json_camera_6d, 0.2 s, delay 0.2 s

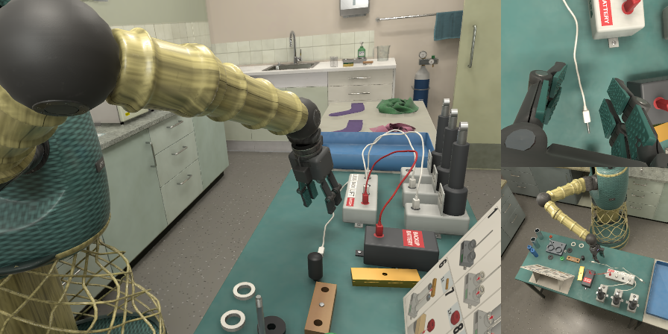R 172 77 867, 31 77 56, 73 18 -66, 54. Camera 519, -9 -93 -36
{"arm": {"position": [0.172, 0.077, 0.867], "rotation": [0.603, -0.616, 0.507, 0.734, 0.178, -0.656], "gripper": 0.054}}

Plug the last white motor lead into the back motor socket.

{"arm": {"position": [0.167, 0.092, 0.851], "rotation": [0.501, -0.444, 0.743, 0.853, 0.109, -0.510], "gripper": 0.054}}
